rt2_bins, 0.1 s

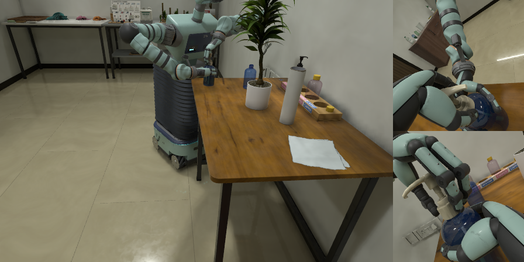R 420 -108 803, -48 85 -21, 87 50 1, 35, tips 16 17 103, 19 67 105, 4 63 105. L 432 -125 856, 0 0 -100, -26 97 0, 29, tips 21 -19 103, 17 -64 106, 2 -59 105. Base. Camera 1446 -952 1180, -70 52 -49, 58 81 2

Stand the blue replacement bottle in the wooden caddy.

0 128 128 128 128 128 128 190 128 128 128 128 128 128 128 128 128 128 128 128 128 128 129 138 127 128 128 128 128 128 128 128 128 128 128 128
